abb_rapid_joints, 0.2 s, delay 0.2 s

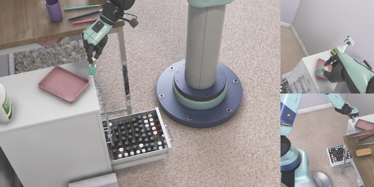R joints 57 43 -3 104 -3 -16 1, 350 -523 756, 7 -19 -98, 55 -81 20, 0, tips 15 43 123, 22 72 127, 5 36 72, -9 33 67, -19 32 66. Camera 1431 -485 1820, -63 7 -77, 16 99 -5
MoveAbsJ [56.8,43.4,-2.5,103.9,-3.0,-15.9,0.8], vmax, fine, tool0;
g_MoveTo 0.0;
Set_thumb [15.0,43.4,123.2];
Set_index [22.2,72.5,127.3];
Set_middle [5.4,35.9,71.9];
Set_ring [-9.2,33.2,66.9];
Set_little [-19.4,32.3,65.9];

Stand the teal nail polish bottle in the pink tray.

MoveAbsJ [65.8,54.1,3.1,75.5,-5.7,15.9,0.1], vmax, fine, tool0;
Set_thumb [16.2,47.9,121.5];
Set_index [21.7,67.7,126.5];
Set_middle [5.4,35.0,72.7];
Set_ring [-9.6,32.7,67.4];
Set_little [-18.1,32.3,66.2];
